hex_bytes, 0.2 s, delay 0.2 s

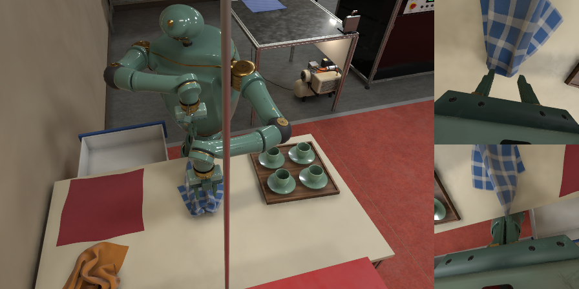R -111 778 879, 0 100 0, -98 0 -19, 2. L -60 870 656, 0 100 1, 98 0 22, 50. Base. Camera 1774, -2 69 72, 100 2 0

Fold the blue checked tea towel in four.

800800800800800800F307E388F74D80A7FA6C98C9800800800
